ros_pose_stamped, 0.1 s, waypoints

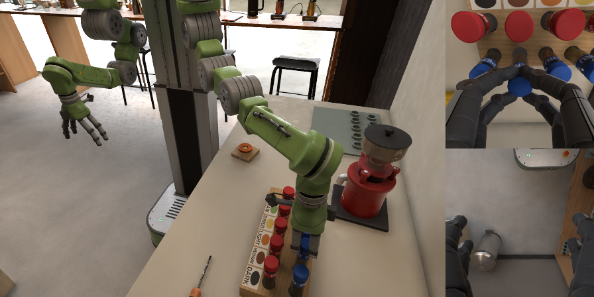R 339 -190 159, 0 0 -100, 0 100 0, 126, tips 18 -74 147, 18 74 147, -18 74 147, -18 -74 147. L 540 633 162, 0 9 -100, -100 6 0, 0, tips 20 6 145, 18 -9 145, -18 -10 145, -18 11 146. Base. Camera 929 590 711, -74 -29 -61, -34 94 -3
right_pose: {position: {x: 0.3388, y: -0.1899, z: 0.1592}, orientation: {x: 0.000, y: -1.000, z: 0.000, w: 0.001}}
right_gripper: {position: 0.1261}
right_thumb: {thumb_x: 0.0184, thumb_y: -0.0738, thumb_z: 0.1467}
right_index: {index_x: 0.0184, index_y: 0.0736, index_z: 0.1467}
right_middle: {middle_x: -0.0184, middle_y: 0.0736, middle_z: 0.1467}
right_ring: {ring_x: -0.0184, ring_y: -0.0736, ring_z: 0.1467}
left_pose: {position: {x: 0.5396, y: 0.6329, z: 0.1617}, orientation: {x: -0.685, y: 0.727, z: 0.034, w: 0.033}}
left_gripper: {position: 0.0000}
left_thumb: {thumb_x: 0.0200, thumb_y: 0.0063, thumb_z: 0.1446}
left_index: {index_x: 0.0184, index_y: -0.0093, index_z: 0.1451}
left_middle: {middle_x: -0.0184, middle_y: -0.0101, middle_z: 0.1454}
left_ring: {ring_x: -0.0184, ring_y: 0.0114, ring_z: 0.1458}
base: {forward: 0.0000, left: 0.0000, turn_left: 0.000}

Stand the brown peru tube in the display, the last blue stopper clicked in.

right_pose: {position: {x: 0.3381, y: -0.1905, z: 0.1588}, orientation: {x: 0.000, y: -1.000, z: 0.000, w: 0.001}}
left_pose: {position: {x: 0.5396, y: 0.6329, z: 0.1397}, orientation: {x: -0.685, y: 0.727, z: 0.034, w: 0.034}}
left_gripper: {position: 0.0009}
left_thumb: {thumb_x: 0.0184, thumb_y: -0.0009, thumb_z: 0.1412}
left_index: {index_x: 0.0184, index_y: 0.0055, index_z: 0.1382}
left_middle: {middle_x: -0.0184, middle_y: 0.0054, middle_z: 0.1385}
left_ring: {ring_x: -0.0184, ring_y: -0.0050, ring_z: 0.1383}
base: {forward: 0.0002, left: 0.0000, turn_left: 0.000}
